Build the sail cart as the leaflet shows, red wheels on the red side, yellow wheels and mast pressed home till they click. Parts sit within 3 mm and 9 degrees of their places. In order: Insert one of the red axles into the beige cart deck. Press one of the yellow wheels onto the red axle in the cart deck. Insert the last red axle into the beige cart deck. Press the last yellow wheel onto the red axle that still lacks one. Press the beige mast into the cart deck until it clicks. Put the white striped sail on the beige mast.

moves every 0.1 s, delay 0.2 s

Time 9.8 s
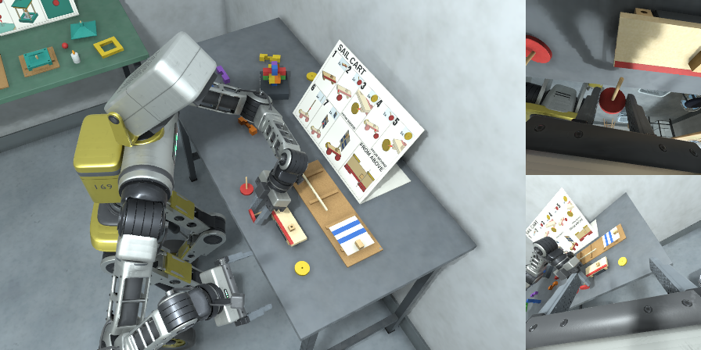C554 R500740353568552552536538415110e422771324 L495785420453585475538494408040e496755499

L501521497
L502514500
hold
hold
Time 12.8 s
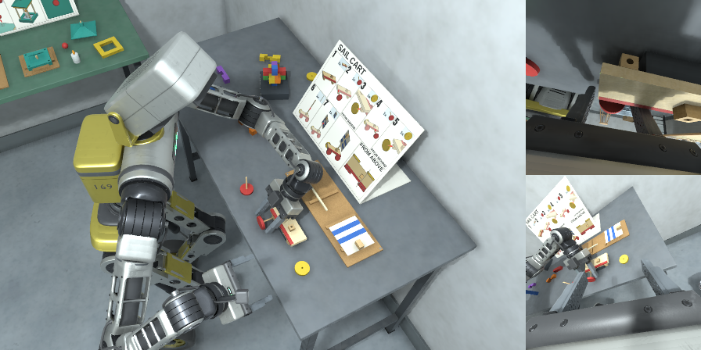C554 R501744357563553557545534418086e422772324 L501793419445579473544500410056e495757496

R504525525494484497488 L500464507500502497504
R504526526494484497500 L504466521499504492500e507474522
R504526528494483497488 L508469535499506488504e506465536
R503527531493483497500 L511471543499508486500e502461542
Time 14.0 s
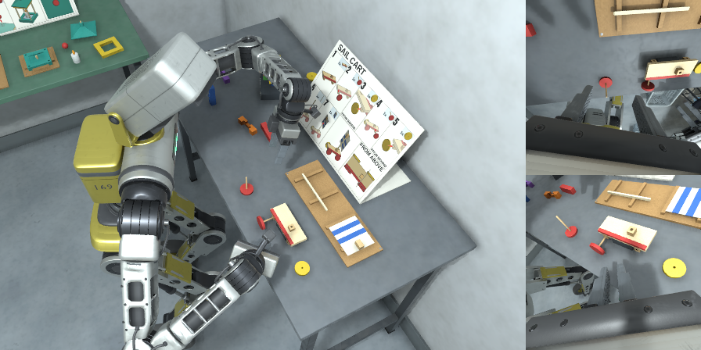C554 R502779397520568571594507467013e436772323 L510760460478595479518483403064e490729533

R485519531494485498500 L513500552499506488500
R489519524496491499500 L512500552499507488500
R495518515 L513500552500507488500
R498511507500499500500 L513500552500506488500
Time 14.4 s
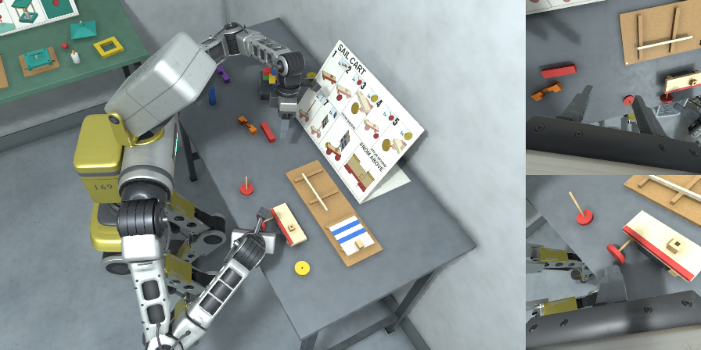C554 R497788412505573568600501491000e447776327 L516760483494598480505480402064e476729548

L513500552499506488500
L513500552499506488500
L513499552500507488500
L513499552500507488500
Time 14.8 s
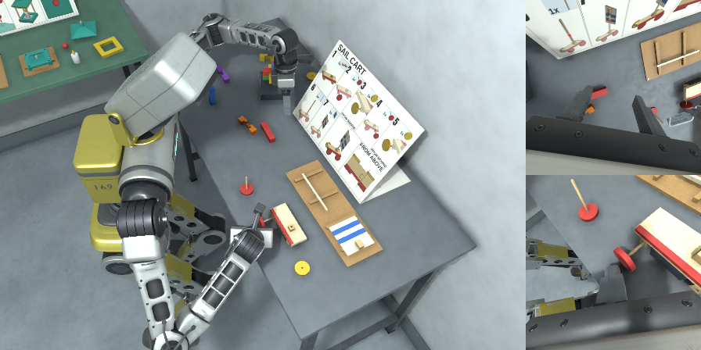C554 R495793416503574567600500495000e447778330 L521760506510597478492479403064e460729559

L512500552499506488500
L512499551499506487500
L513499551499507487500
L513502551500507487500
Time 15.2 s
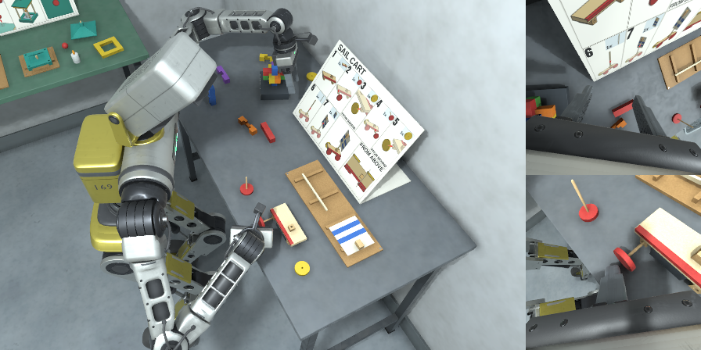C554 R495793416503574567600500495000e447778330 L526760529525594476479481404064e446729564

L513505551500507487500
L512510550499507486500
L512515548499507486500
L511521546500507485500
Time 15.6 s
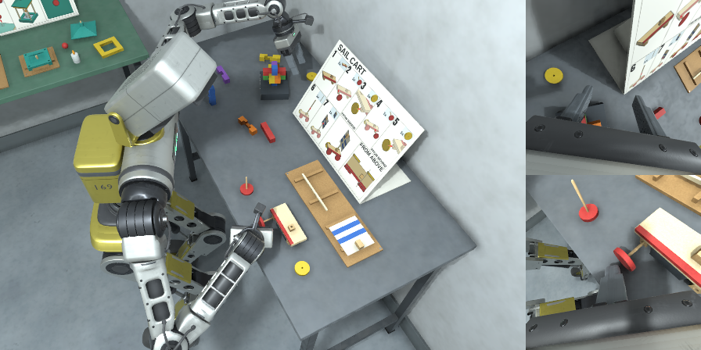C554 R495793416503574567600500495000e447778330 L532761552540587471466485407064e439728565

L511525543500508485500
L511529540499508485500e513510496
L511531534499508485500
L511531521500505490500
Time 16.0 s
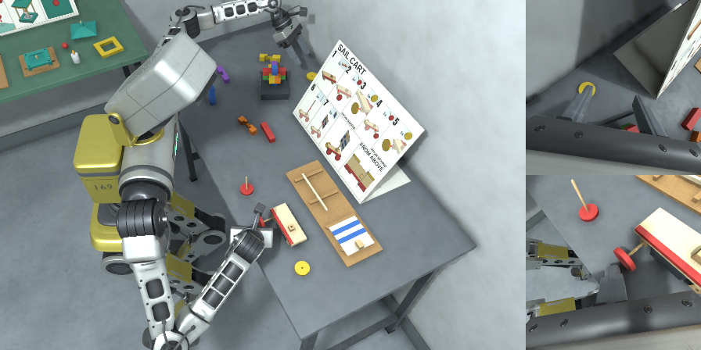C554 R495793416503574567600500495000e447778330 L536769572555576465453493412064e439730565

L510531508501502496500
L507518501
L502506500
hold
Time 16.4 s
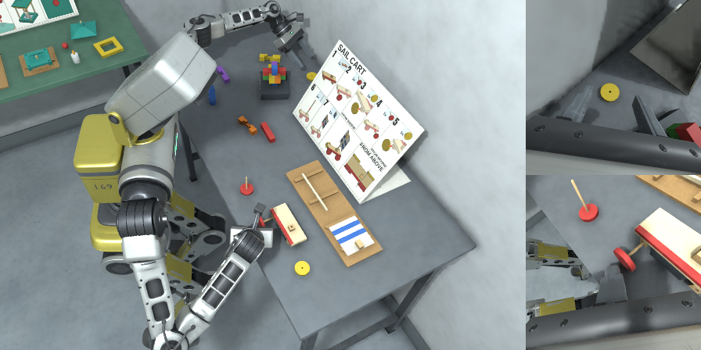C554 R495793416503574567600500495000e447778330 L541783582562567459446500416064e449737562

hold
R504500502 L506508495
R508500504 L511517492
R510500504 L512520491
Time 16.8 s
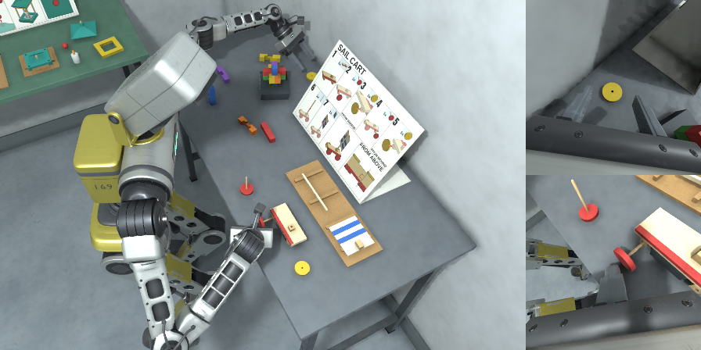C554 R495793416503574567600500495000e447778330 L541784582563567460446500416064e449738562

R509500504 L510516493
R508499505e506505508 L507513494
R508500504e506505508 L506511496
R509500504 L504507498
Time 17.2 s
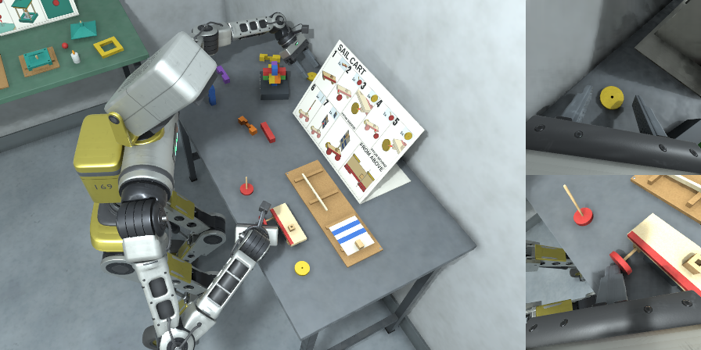C554 R499793418503574567600500495000e451779333 L546791579562567460446500416064e454741559

R509500504 L502503499500500500460
R508500504 L500501500500500500460
R507500504 L500500500500500500460
R505500502 L500500500500500500460
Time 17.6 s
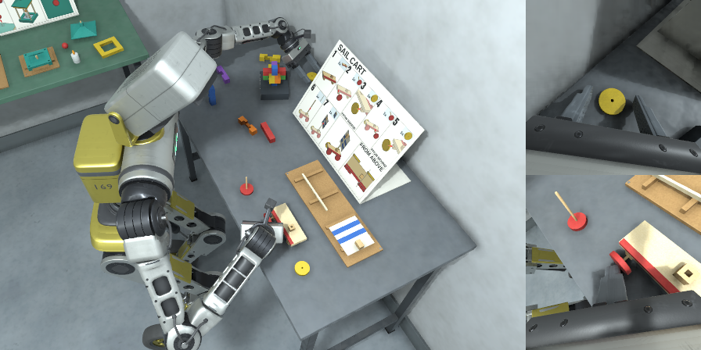C554 R503793420503574567600500495000e454781336 L548795578562567460446500416064e456743558

R502500500
hold
hold
hold
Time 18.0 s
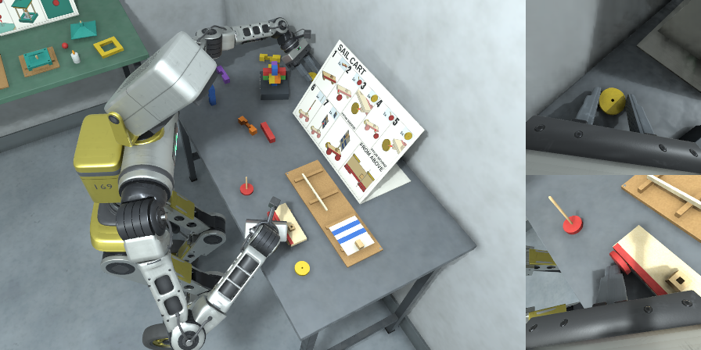C554 R505793421503574567600500495000e456781337 L548795578562567460446500416040e456743558

L499485499
L498470496500500501500
L494465488500498505500
L489468478500495509500
L484470469501494513500
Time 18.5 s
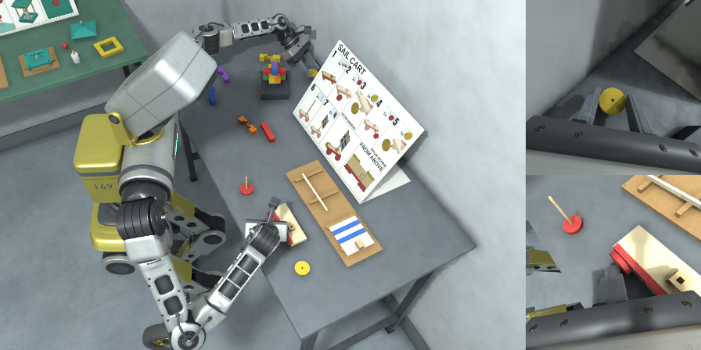C554 R505793421503574567600500495000e456781337 L547788577562567460446500416040e454740560

L480470463501493515500
L480470460500492516500
L480471459500492516500
L480472458501492517500
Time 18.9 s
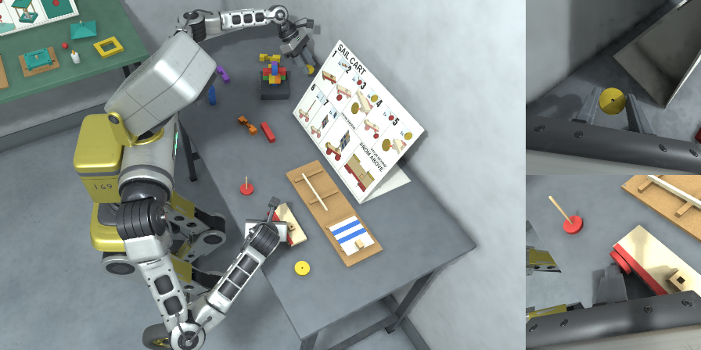C554 R505793421503574567600500495000e456781337 L541775564553578466455492411040e442731564

L480473457501492517500
L483479454500492517500
L485486451500492517500
L488496448501493517500
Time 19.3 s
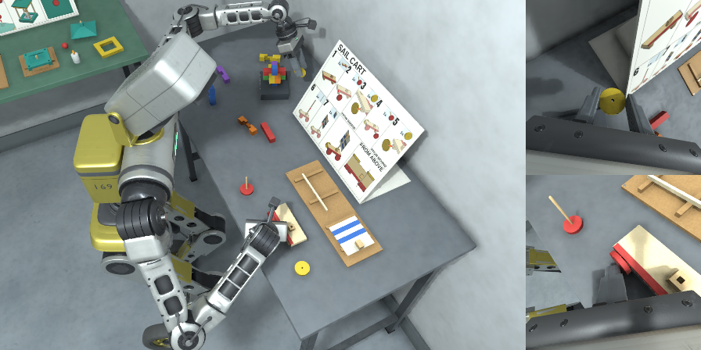C554 R505793421503574567600500495000e456781337 L533762546536589473469484406040e442727565

L491503447501493517500
L495510447500493516500e536500486
L497515447500493515500
L497517448501493514500
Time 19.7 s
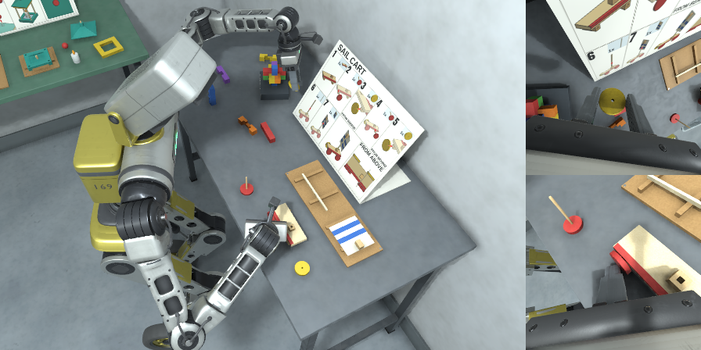C554 R505793421503574567600500495000e456781337 L527760524516596477485480403040e454728561

L497518448501494514500
L497518448500494514500
L498517448500493514500
L498516448501493513500
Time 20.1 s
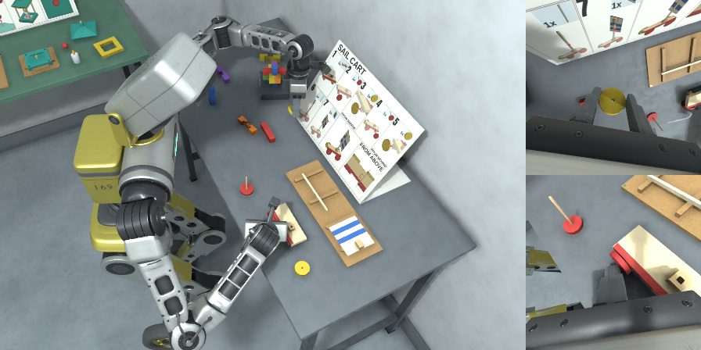C554 R505793421503574567600500495000e456782337 L526767501497598479499479402040e470729553

L498516448501493513500
L499516449501493514500
L500516449501493515500
L500515448501492516500
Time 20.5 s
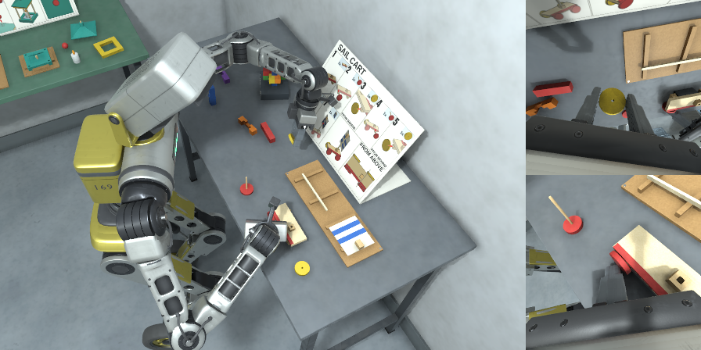C554 R505793421503574567600500495000e456782337 L526774478479595479514481403040e485733538

L500514448501491516500
L502514449501491516500
L502514450501491516500
L502513453501492516500
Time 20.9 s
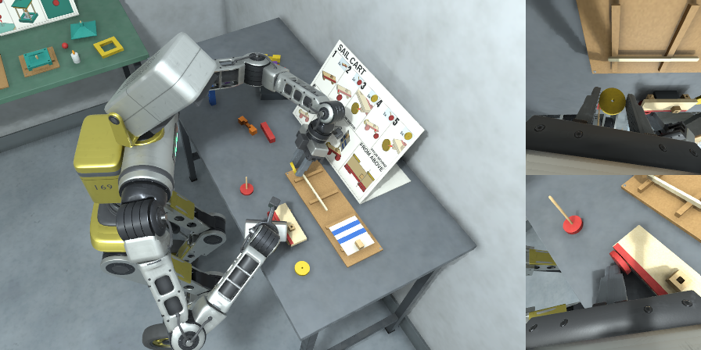C554 R505793421503574567600500495000e456782337 L526781456458588476529488405040e496738518

L500514458500493514500
L498519471500495508500
L496521486
L497514496500499500500
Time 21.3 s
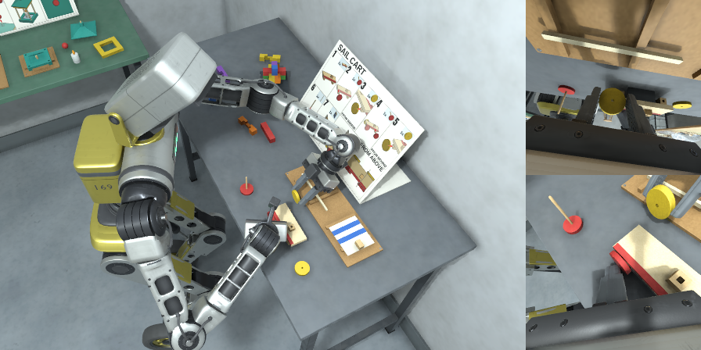C554 R505793420503574567600500495000e456782337 L527787435441576471542498409040e501741493

hold
L500500500
hold
hold
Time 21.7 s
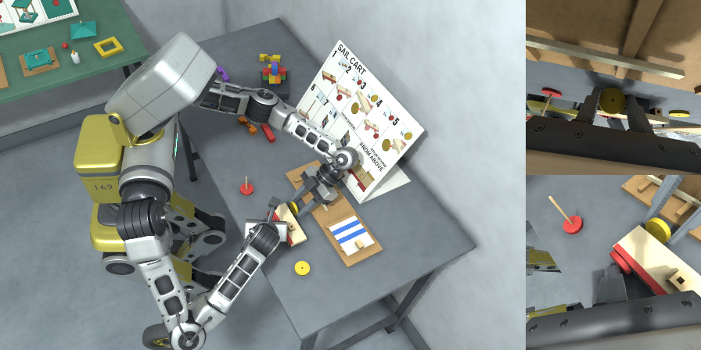C554 R505793421503574567600500495000e456782337 L525793431440574470544500410040e500744489

L499501500500500501500
L499502500
L498501500
L498500499
L497500499
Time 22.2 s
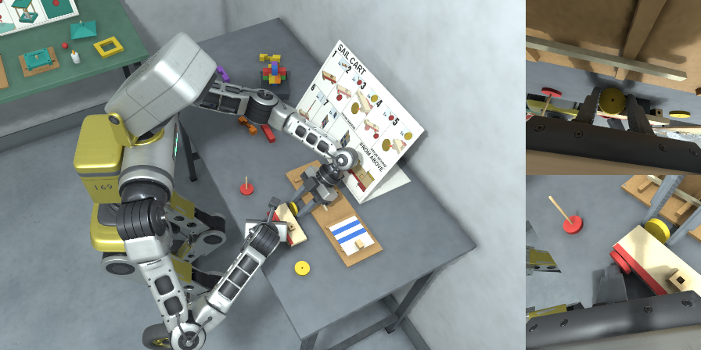C554 R505793421503574567600500495000e456782337 L525793431440574470544500410040e500745489

L496500498
L496500498
L496500498
R501500501 L495500498
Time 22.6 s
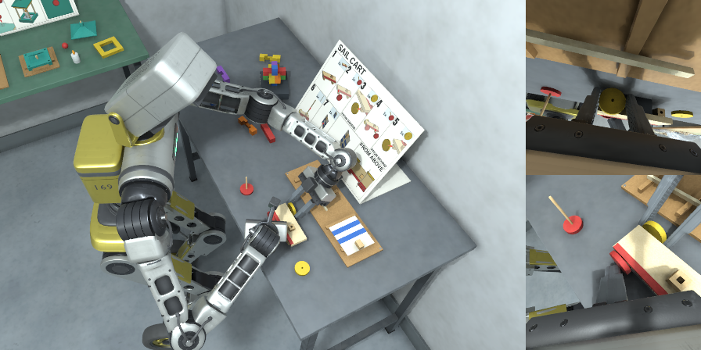C554 R505793421503574567600500495000e456782337 L523793431440574470544500410040e500745490

L495500498
hold
hold
L499500499
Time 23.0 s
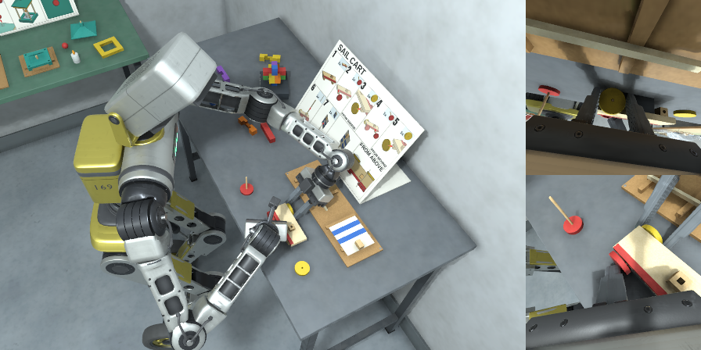C554 R505793421503574567600501495000e456782337 L522793430440574470544500410040e499746492

R502500500
R501500500
R499500499 L500500500
R497500498 L502500500
L502500501
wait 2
